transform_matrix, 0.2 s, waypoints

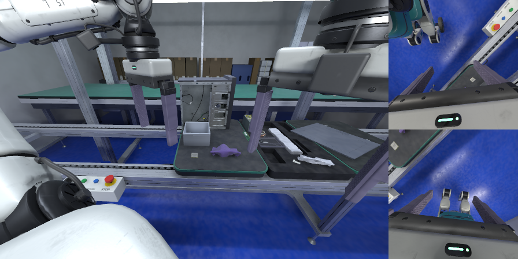R 365 73 348, 0 0 -100, 0 -100 0, 128. L 265 357 335, 1 -1 -100, -4 100 -1, 128. Camera 132 67 501, 60 64 -48, 73 -68 0
right matrix: 1.000 0.001 0.000 0.365 0.001 -1.000 0.001 0.073 0.000 -0.001 -1.000 0.348; gripper: 0.128
left matrix: -0.999 -0.038 0.013 0.265 -0.039 0.999 -0.010 0.357 -0.012 -0.011 -1.000 0.335; gripper: 0.128

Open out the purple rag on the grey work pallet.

right matrix: 1.000 0.001 0.001 0.366 0.001 -1.000 0.001 0.073 0.001 -0.001 -1.000 0.348
left matrix: -0.958 -0.278 0.075 0.279 -0.283 0.957 -0.063 0.379 -0.055 -0.081 -0.995 0.335
